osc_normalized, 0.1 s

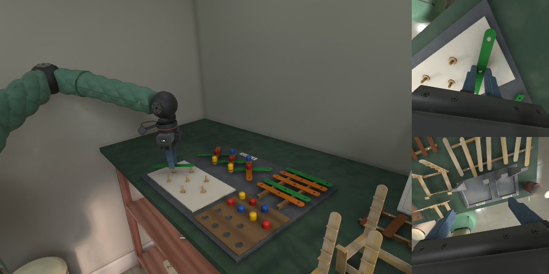R 679 -510 255, 0 0 -100, 0 -100 0, 110. L 621 303 49, 0 0 -100, 67 75 0, 17. Base. Camera 309 -446 422, 49 80 -34, 83 -55 -9

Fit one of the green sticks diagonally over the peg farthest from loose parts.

[0.000, 0.000, 0.000, 0.000, 0.000, 0.000, -1.00, 0.000, 0.000, -0.010, 0.000, 0.000, 0.000, 0.99, 0.000, 0.000, 0.000]
